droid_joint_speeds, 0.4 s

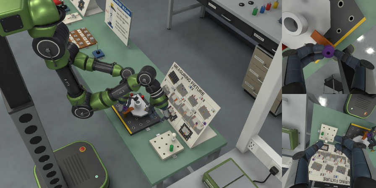R joints 29 4 123 -24 -94 -149, 422 -463 318, 0 0 -100, -36 93 0, 28, tips 0 -23 146, 12 22 146, -12 22 147. L joints -43 20 63 39 -90 78, 396 -161 88, 2 0 -100, -79 -62 -2, 21, tips 0 19 130, 12 -19 130, -12 -18 129. Torso joints 791. Base. Camera -77 -1159 1367, 35 60 -72, 86 -50 0

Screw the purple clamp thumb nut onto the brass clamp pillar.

[0.00, 0.00, 0.00, 0.00, 0.00, 0.00, 0.78, 0.000, 0.000, 0.000, 0.000, 0.000, 0.000, 0.000, 0.000, 0.000, -0.17, 0.40, -0.65, -0.83, -0.59, -1.70, 0.96, 0.000, 0.000, 0.000, 0.000, 0.000, 0.000, 0.000, 0.000, 0.000, 0.000, 0.000, 0.000, 0.000]
